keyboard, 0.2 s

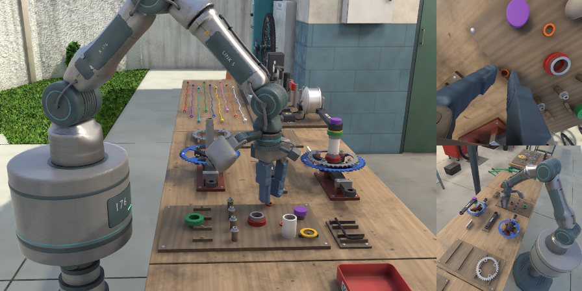R 122 488 1057, 0 100 1, -77 1 -64, 24. Base. Camera 513, 0 32 95, 100 0 0

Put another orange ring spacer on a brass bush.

> d3 r1 w4 i1 e19 z3
